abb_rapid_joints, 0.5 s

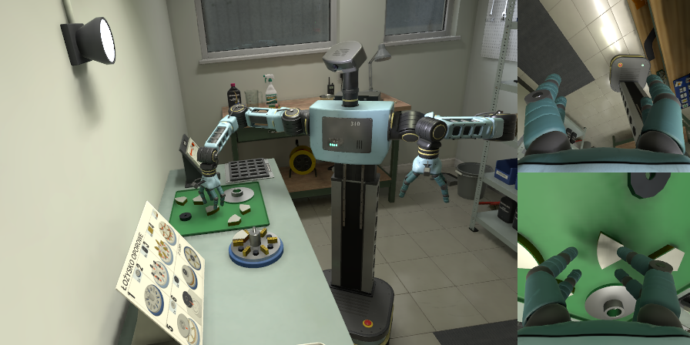R joints 70 101 -86 105 -94 76 -66, 337 -532 60, -3 -7 -100, -33 -94 7, 52, tips 19 -43 131, 19 26 131, -19 24 131, -19 -43 131. L joints 139 86 -124 135 -77 98 -41, 330 300 208, 0 0 -100, 0 -100 0, 112, tips 19 66 131, 19 -66 131, -19 -66 131, -19 66 131. Torso joints 727. Base. Camera 1500 288 783, -82 -41 -40, -41 91 -8
T_ROB_R: MoveAbsJ [70.3,100.7,-86.5,104.9,-94.5,75.7,-65.5], vmax, fine, tool0;
T_ROB_R: g_MoveTo 52.1;
T_ROB_R: Set_thumb [18.7,-42.6,131.1];
T_ROB_R: Set_index [18.6,25.6,130.5];
T_ROB_R: Set_middle [-18.6,24.2,130.8];
T_ROB_R: Set_ring [-18.6,-42.5,130.7];
T_ROB_L: MoveAbsJ [139.0,85.7,-124.0,134.6,-77.1,98.3,-41.2], vmax, fine, tool0;
T_ROB_L: g_MoveTo 111.7;
T_ROB_L: Set_thumb [18.6,66.1,131.0];
T_ROB_L: Set_index [18.6,-66.1,131.0];
T_ROB_L: Set_middle [-18.6,-66.1,131.0];
T_ROB_L: Set_ring [-18.6,66.1,131.0];
Set_torso [727.4];
Set_base [0.0,0.0,0.0];

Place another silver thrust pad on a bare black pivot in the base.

T_ROB_R: MoveAbsJ [69.5,100.1,-87.2,104.4,-95.0,74.3,-64.9], vmax, fine, tool0;
T_ROB_R: g_MoveTo 52.0;
T_ROB_R: Set_thumb [18.6,-42.8,131.1];
T_ROB_R: Set_index [18.6,26.4,129.9];
T_ROB_R: Set_middle [-18.6,24.1,130.8];
T_ROB_R: Set_ring [-18.6,-42.1,130.9];
T_ROB_L: MoveAbsJ [139.1,85.8,-124.0,134.7,-77.1,98.4,-41.2], vmax, fine, tool0;
